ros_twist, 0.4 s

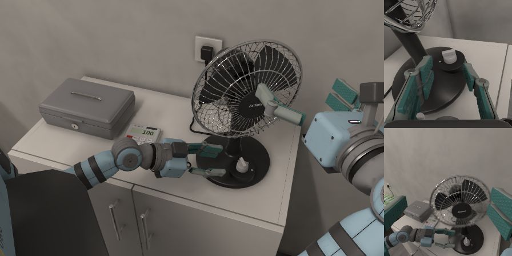R 538 -24 427, 18 98 -7, 96 -19 -20, 120. L 521 168 81, 91 -18 -37, -27 -94 -22, 50. Camera 199 -339 743, 33 66 -68, 90 -44 1

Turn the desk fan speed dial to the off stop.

right_twist: {linear: {x: 0.000, y: 0.000, z: 0.000}, angular: {x: 0.00, y: 0.00, z: 0.00}}
right_gripper: {position: 0.120}
left_twist: {linear: {x: -0.117, y: 0.082, z: 0.060}, angular: {x: 0.09, y: 0.21, z: -0.28}}
left_gripper: {position: 0.120}
